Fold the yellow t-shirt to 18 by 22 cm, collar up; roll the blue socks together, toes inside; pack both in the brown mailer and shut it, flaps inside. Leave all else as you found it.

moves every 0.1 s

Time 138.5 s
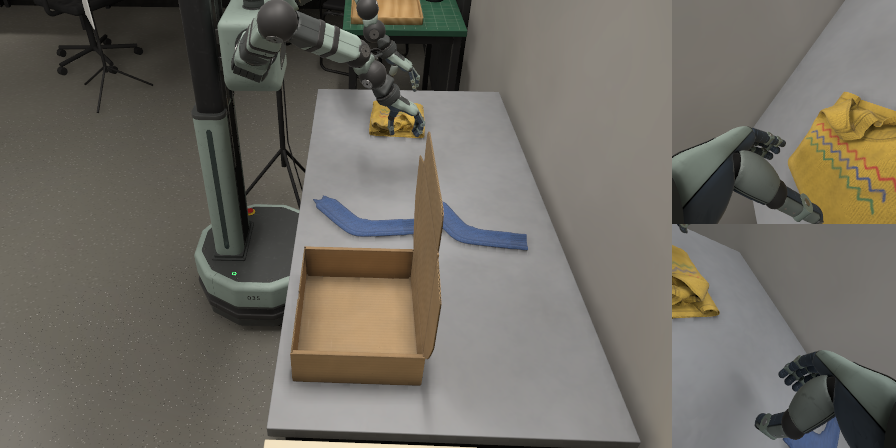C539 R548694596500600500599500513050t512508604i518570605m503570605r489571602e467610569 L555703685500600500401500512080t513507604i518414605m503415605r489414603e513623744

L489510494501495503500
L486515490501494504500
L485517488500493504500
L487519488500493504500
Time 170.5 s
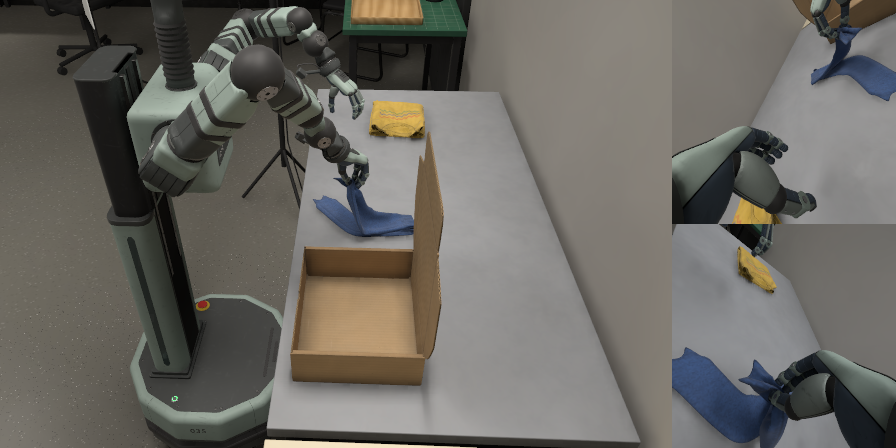C539 R510697539500600500582500558001t514536603i518550605m503549605r489544602e467600478 L507689616500600500412500548060t513497605i517424605m504424605r489424602e435647669

R492513504
R491513505
R491513506
R491514507
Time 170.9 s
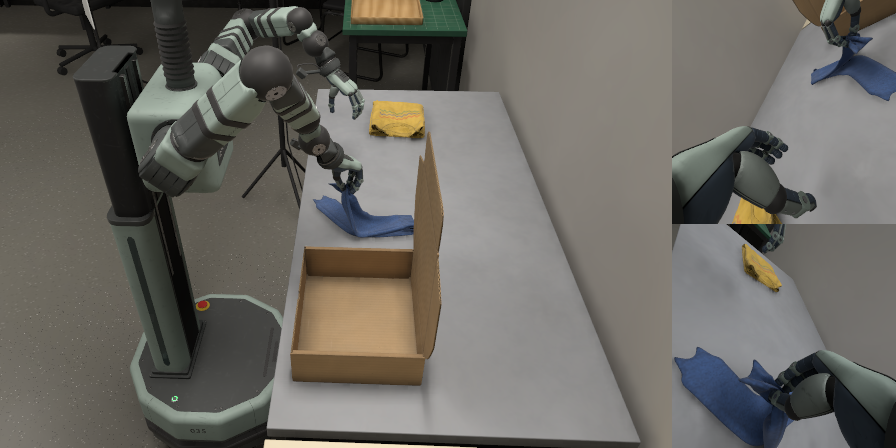C539 R507702541500600500582500558001t514536603i518550605m503549605r489544602e470603483 L507689616500600500412500548060t513497605i517424605m504424605r489424602e435647669

R490513508500499500500
R490513509
R491513510e509510513
R491513509
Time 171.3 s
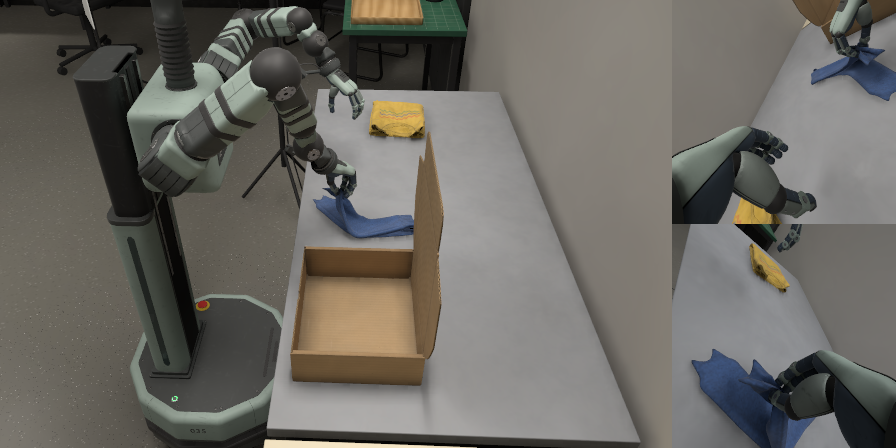C539 R503709545500600500581500558001t514536603i518550605m503549605r489544602e474606489 L507689616500600500412500548060t513497605i517424605m504424605r489424602e435647669

R492513508
R492513508
R492512508
R493512507500499500500
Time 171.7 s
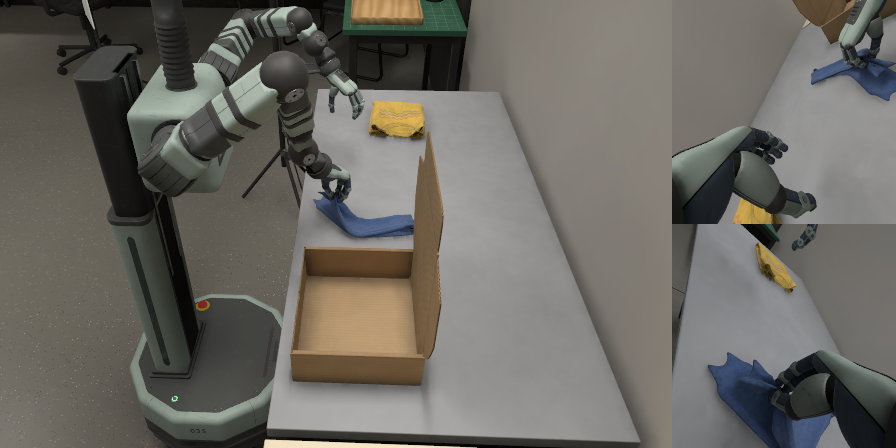C539 R500715549500600500581500558001t514536603i518550605m503549605r489544602e477610495 L507689616500600500412500548060t513497605i517424605m504424605r489424602e435647669

R494511507
R494510506
R494509505
R495508504
